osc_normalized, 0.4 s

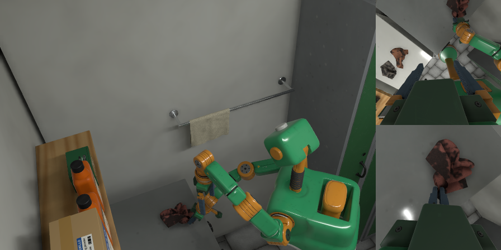R 500 49 891, 47 4 -88, 7 -100 0, 5. L 338 184 1277, 0 0 -100, 0 -100 0, 80. Camera -15 921 2356, 36 -67 -65, -91 -41 -9

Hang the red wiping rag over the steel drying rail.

[0.003, -0.008, 0.484, 0.000, 0.000, 0.000, 0.90, -0.001, -0.002, 0.001, 0.000, 0.000, 0.000, -1.00]
